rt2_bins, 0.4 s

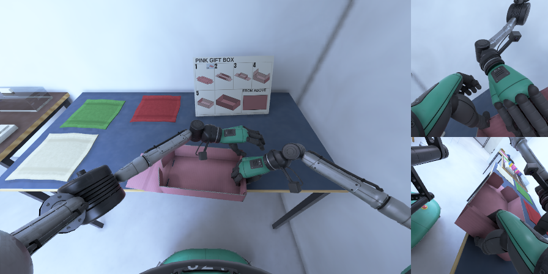R 376 -147 18, 1 5 -100, 5 100 5, 3, tips 15 46 122, 21 64 124, 4 64 124, -12 64 121, -28 64 109. L 462 -173 107, -5 -66 -75, 5 74 -67, 56, tips 16 -17 121, 21 -88 125, 4 -87 125, -13 -87 122, -27 -90 109. Base. Head 0 44. Camera 109 0 575, 67 0 -74, 0 -100 0

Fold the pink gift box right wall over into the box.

0 129 131 132 128 128 128 243 126 108 137 128 140 132 128 136 131 128 132 129 128 128 128 128 128 136 128 128 128 47 128 128 128 128 128 128 128 128 128 128 128 128 128 128 128 128 128 128 128 128
